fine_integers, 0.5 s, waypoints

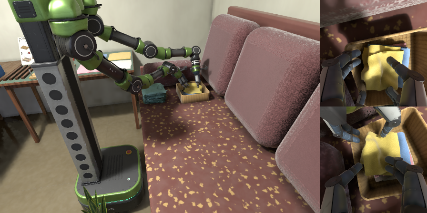R 668 253 792, 60 2 -80, -18 -97 -16, 52, tips 0 -35 146, 12 34 147, -12 34 146. L 759 245 781, 17 0 -99, -28 -96 -4, 59, tips 0 39 145, 12 -37 146, -12 -37 146. Base. Camera 322 -1043 1454, 9 83 -55, 99 -14 -5
66848,25318,79156,-28728,3398,-9627,5179,0,-3497,14562,1152,3394,14678,-1151,3391,14650,75924,24508,78143,-30795,4392,-2657,5931,0,3906,14538,1152,-3735,14628,-1152,-3735,14615,0,0,0

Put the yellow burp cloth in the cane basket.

63407,21865,85208,-28101,2064,-9394,5134,0,-3477,14556,1152,3413,14674,-1151,3409,14644,74942,26160,84279,-34323,1948,-4220,5937,0,3947,14537,1151,-3775,14632,-1151,-3775,14618,7,1,1
